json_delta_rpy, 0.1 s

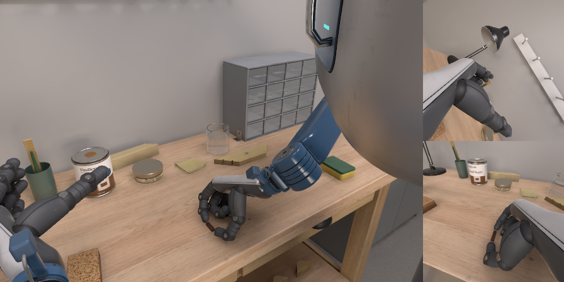R 352 -192 -1, 37 38 -85, 71 -71 -1, 23, tips 24 36 155, 24 97 156, 9 62 106, -14 57 94, -30 55 85. L 580 -3 259, 10 -98 15, -99 -11 0, 136, tips 21 15 175, 30 -148 177, 6 -149 178, -18 -150 173, -40 -147 146. Camera 217 357 526, 20 -87 -44, -98 -22 -2

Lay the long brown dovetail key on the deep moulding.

{"right": {"position": {"x": 0.4, "y": 0.4, "z": -1.0}}}
